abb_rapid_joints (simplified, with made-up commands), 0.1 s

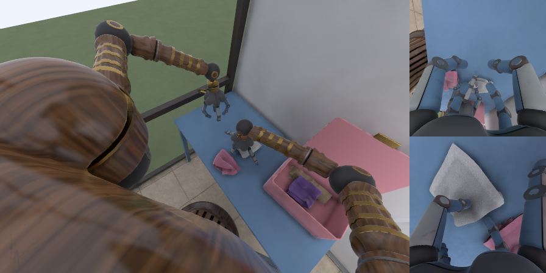R joints 11 60 -102 90 -132 82 105, 593 104 826, 18 -6 -98, -93 31 -19, 50, tips 0 -35 179, 140 0 163, 0 35 179, -146 0 158. L joints 58 93 -119 100 100 -56 -99, 644 336 959, -4 -20 -98, 70 69 -17, 70, tips 0 45 179, 44 0 179, 0 -44 179, -44 0 179. Torso joints 460. Base. Head 35 58. Camera 94 43 1686, 43 30 -85, 57 -82 0
T_ROB_R: MoveAbsJ [11.4,60.0,-102.2,89.9,-131.6,82.1,104.6], v10, fine, tool0;
T_ROB_R: g_MoveTo 50.3;
T_ROB_R: Set_thumb [0.0,-34.7,178.9];
T_ROB_R: Set_index [139.9,0.3,162.8];
T_ROB_R: Set_middle [0.0,35.2,178.8];
T_ROB_R: Set_ring [-146.0,0.1,157.6];
T_ROB_L: MoveAbsJ [57.6,93.1,-118.6,99.5,100.2,-55.6,-99.4], v10, fine, tool0;
T_ROB_L: g_MoveTo 69.5;
T_ROB_L: Set_thumb [0.0,44.9,179.0];
T_ROB_L: Set_index [44.3,-0.1,178.9];
T_ROB_L: Set_middle [0.3,-44.2,178.8];
T_ROB_L: Set_ring [-44.4,-0.2,178.9];
Set_torso [460.4];
Set_base [0.0,0.0,0.0];
Set_head [35.1,58.0];

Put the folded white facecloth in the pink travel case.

T_ROB_R: MoveAbsJ [11.4,59.5,-102.6,89.3,-132.1,81.3,104.5], v50, fine, tool0;
T_ROB_R: g_MoveTo 50.1;
T_ROB_R: Set_index [145.5,0.3,157.2];
T_ROB_R: Set_middle [0.0,34.6,179.0];
T_ROB_R: Set_ring [-145.5,0.1,157.6];
T_ROB_L: g_MoveTo 70.5;
T_ROB_L: Set_thumb [0.0,44.8,179.1];
T_ROB_L: Set_index [44.7,-0.1,179.0];
T_ROB_L: Set_middle [0.3,-44.6,178.9];
T_ROB_L: Set_ring [-44.8,-0.2,179.0];
Set_head [35.0,58.0];
